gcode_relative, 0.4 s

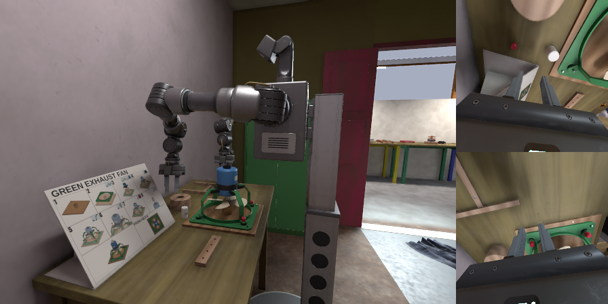R 398 -216 141, -2 7 -100, -99 -11 1, 27. L 529 123 138, -3 15 -99, -99 -12 1, 36. Base. Camera -50 950 459, 34 -93 -14, -94 -34 0

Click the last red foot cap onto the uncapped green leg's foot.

T2 G91 G1 X52.9 Y-27.5 Z-41.2 A6.7 B0.7 C-7.8 S35.6
